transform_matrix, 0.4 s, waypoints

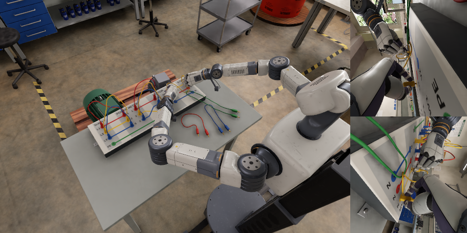R 753 -49 66, 76 4 -65, -1 100 4, 0, tips 13 40 123, 18 63 127, 7 45 62, -10 43 56, -22 42 51. L 749 94 62, 84 -10 -53, -1 98 -21, 0, tips 6 -38 123, 16 -59 126, 7 -45 62, -10 -43 56, -22 -42 51. Base. Camera 7 601 1043, 47 -36 -81, -58 -81 2
right matrix: -0.651 -0.015 0.759 0.753 0.019 0.999 0.036 -0.049 -0.759 0.038 -0.650 0.066; gripper: 0.000; thumb: 0.013 0.040 0.123; index: 0.018 0.063 0.127; middle: 0.007 0.045 0.062; ring: -0.010 0.043 0.056; little: -0.022 0.042 0.051
left matrix: -0.537 -0.010 0.843 0.749 -0.178 0.979 -0.102 0.094 -0.824 -0.205 -0.528 0.062; gripper: 0.000; thumb: 0.006 -0.038 0.123; index: 0.016 -0.059 0.126; middle: 0.007 -0.045 0.062; ring: -0.010 -0.043 0.056; little: -0.022 -0.042 0.051
base: 0.000 0.000 0.000

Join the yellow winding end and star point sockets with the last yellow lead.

right matrix: -0.656 -0.014 0.755 0.749 0.015 0.999 0.032 -0.057 -0.755 0.032 -0.655 0.054; thumb: 0.016 0.053 0.119; index: 0.019 0.040 0.119; ring: -0.010 0.044 0.056; little: -0.021 0.042 0.051
left matrix: -0.537 -0.013 0.843 0.750 -0.176 0.980 -0.097 0.096 -0.825 -0.201 -0.528 0.052; thumb: 0.014 -0.051 0.119; index: 0.019 -0.042 0.120; little: -0.022 -0.041 0.052
